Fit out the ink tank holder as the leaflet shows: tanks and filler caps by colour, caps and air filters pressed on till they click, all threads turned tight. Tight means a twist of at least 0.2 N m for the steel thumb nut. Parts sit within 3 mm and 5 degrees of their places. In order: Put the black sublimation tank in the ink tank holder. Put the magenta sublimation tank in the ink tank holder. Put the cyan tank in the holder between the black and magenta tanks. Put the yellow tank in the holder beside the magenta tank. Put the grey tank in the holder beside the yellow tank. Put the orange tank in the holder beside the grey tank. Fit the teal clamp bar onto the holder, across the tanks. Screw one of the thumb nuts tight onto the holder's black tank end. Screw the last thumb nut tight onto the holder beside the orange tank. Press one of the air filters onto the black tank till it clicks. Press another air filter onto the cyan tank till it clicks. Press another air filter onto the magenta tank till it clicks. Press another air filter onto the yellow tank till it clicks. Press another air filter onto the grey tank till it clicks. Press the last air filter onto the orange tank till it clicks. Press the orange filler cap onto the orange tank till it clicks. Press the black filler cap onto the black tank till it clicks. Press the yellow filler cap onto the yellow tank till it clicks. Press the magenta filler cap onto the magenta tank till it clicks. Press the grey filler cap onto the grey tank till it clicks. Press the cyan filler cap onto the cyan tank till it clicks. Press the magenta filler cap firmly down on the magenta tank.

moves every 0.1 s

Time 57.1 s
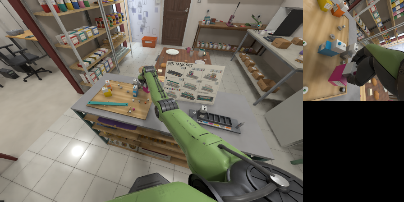C549 R489632412526592528427500569035t515523624i523573625m507573625r490541559e518590315

Rt501519495i499490498m499490497
R503498500500501500500t501516496m500491498r500501498
R513487496497505502500t501516496i499491498m500492498
R525477491494510503500t501518496
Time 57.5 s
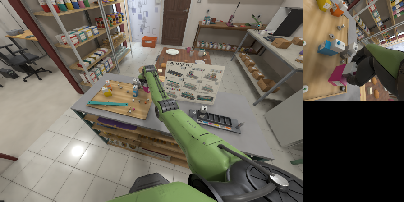C549 R491630412526593525429501571036t516522624i523573625m506573625r490542556e519591315

R535471487493513503500t501521495i499489498m499490497
R539473484493514503500t501524493i499488497m500489496
R535475485494512502500
R528481487495509501500r500501500
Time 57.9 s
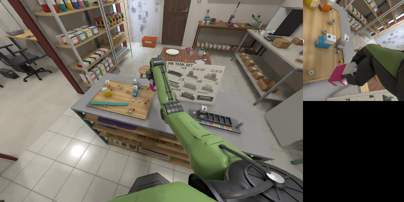C549 R504620406526596514442504581035t515522624i523573625m506573625r490543556e525595315

R517489492497505500500
R507496497499502500500
hold
Rt502525493i499487498m499488497
